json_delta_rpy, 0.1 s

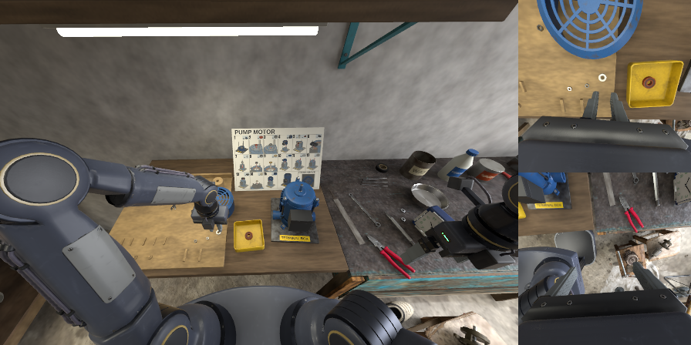R 173 -380 1172, 0 0 -100, 0 -100 0, 104. L 364 147 953, 0 0 -100, -7 -100 0, 21. Base. Camera 51 -3 1575, 69 -2 -73, -3 -100 0

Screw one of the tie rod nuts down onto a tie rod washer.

{"left": {"position": {"x": -2.2, "y": 13.9, "z": -10.6}, "rotation": {"roll": -0.1, "pitch": 0.1, "yaw": 1.1}}}
